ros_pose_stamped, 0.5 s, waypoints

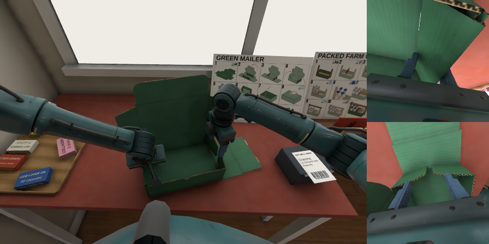R 470 -179 88, 2 0 -100, -99 -15 -2, 71. L 453 64 45, 36 4 -93, -10 99 0, 42. Base. Head -8 44. Camera 107 -10 571, 71 -10 -70, -14 -99 0
right_pose: {position: {x: 0.4699, y: -0.1785, z: 0.0877}, orientation: {x: -0.758, y: 0.653, z: -0.006, w: 0.007}}
right_gripper: {position: 0.0710}
left_pose: {position: {x: 0.4529, y: 0.0641, z: 0.0448}, orientation: {x: -0.050, y: 0.982, z: 0.012, w: 0.184}}
left_gripper: {position: 0.0425}
base: {forward: 0.0000, left: 0.0000, turn_left: 0.000}
head: {pan: -0.136, tilt: 0.773}

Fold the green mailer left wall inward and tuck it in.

right_pose: {position: {x: 0.4690, y: -0.1790, z: 0.0707}, orientation: {x: -0.759, y: 0.652, z: 0.006, w: -0.002}}
right_gripper: {position: 0.0724}
left_pose: {position: {x: 0.4560, y: 0.0752, z: 0.0316}, orientation: {x: -0.050, y: 0.977, z: 0.016, w: 0.206}}
left_gripper: {position: 0.0181}
